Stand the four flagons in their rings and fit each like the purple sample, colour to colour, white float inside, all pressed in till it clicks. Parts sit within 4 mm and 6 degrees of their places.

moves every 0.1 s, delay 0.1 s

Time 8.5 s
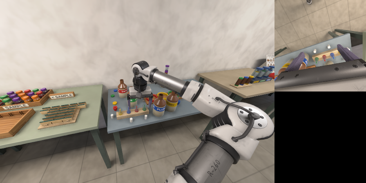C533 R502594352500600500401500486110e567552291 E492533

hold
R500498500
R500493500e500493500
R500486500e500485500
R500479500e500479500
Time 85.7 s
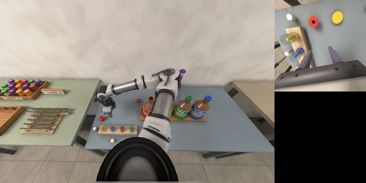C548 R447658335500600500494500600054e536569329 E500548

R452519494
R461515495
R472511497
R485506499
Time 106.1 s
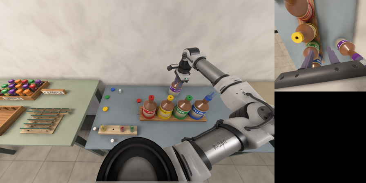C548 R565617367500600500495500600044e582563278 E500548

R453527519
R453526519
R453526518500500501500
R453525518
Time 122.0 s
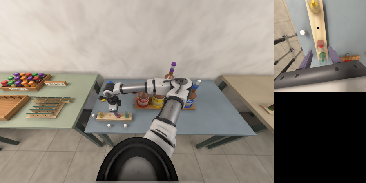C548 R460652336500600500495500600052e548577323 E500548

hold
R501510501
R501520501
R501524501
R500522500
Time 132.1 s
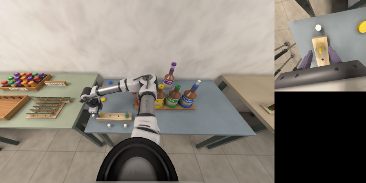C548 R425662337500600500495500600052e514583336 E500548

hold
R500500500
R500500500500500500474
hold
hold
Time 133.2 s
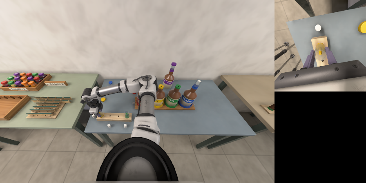C548 R425664337500600500495500600035e513584336 E500548

R500472500
R502464501e505484500
R506465502
R519473505
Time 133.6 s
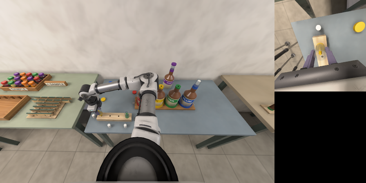C548 R425654338499600501495499600035e515578336 E500548

R532480508
R544482511
R549480512
R551478512
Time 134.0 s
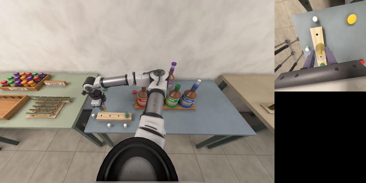C548 R437643341499600501495499600035e528572333 E500548

R551476512
R551475511
R550473511e540490473
R548471510
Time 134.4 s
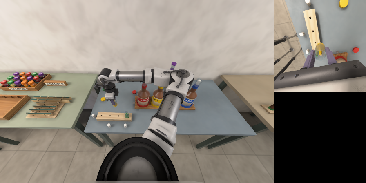C548 R459633346499600501495499600035e547566323 E500548

R547470510
R547469510
R546468510
R545467510
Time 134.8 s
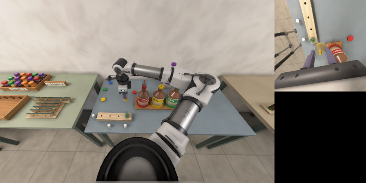C548 R480621350499600501495499600035e562562310 E500548

R545466511
R545467512
R546470514
R548476517
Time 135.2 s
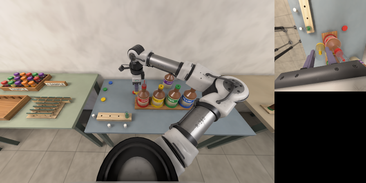C548 R499607355499600500495500600035e570557298 E500548

R550482519
R551490521
R552498523
R551505524
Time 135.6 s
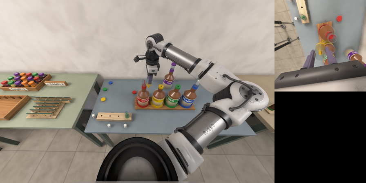C548 R520599363499600500495500600035e574556291 E500548

R549510523
R539512519
R528511514
R514507507
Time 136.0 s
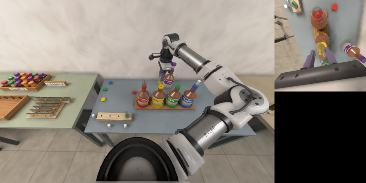C548 R540602372499600500495500600035e576559290 E500548

hold
R500500500500500500500
hold
hold
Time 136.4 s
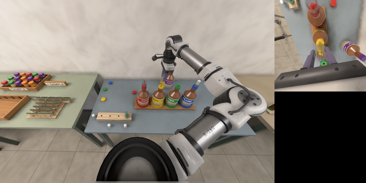C548 R544604374500600500495500600035e576560290 E500548

R499504500
R499508500
R500513500
R500515500
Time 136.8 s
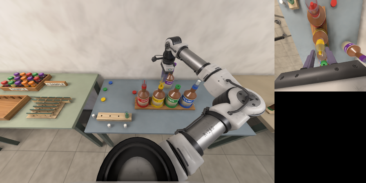C548 R543606374500600500495500600035e576561290 E500548

R500516500
R500517500
R500516500
R500515500
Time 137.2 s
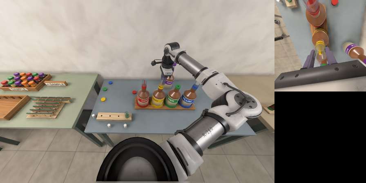C548 R543613374499600500495500600035e577564290 E500548

R500516500
R500521500
R500522500
R500521500
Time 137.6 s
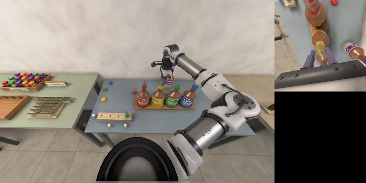C548 R543615375500600501494499600036e578566291 E500548

hold
hold
R500509500
R500501500499500500514
R500499500
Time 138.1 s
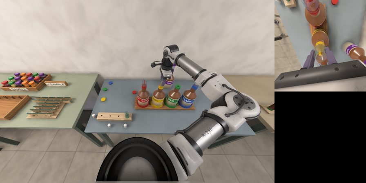C548 R543615375500600501494499600035e578566291 E500548

hold
hold
hold
hold
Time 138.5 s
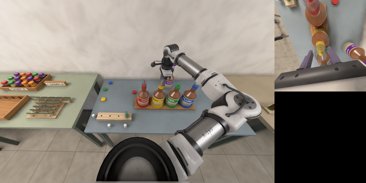C548 R543614374500600501494499600049e577565290 E500548

hold
hold
R500489500
R499477500
R494473497
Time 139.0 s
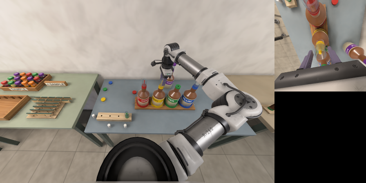C548 R543611374500600500494500600049e577564290 E500548

R487477492
R476481484
R466484477
R459493473e501498497
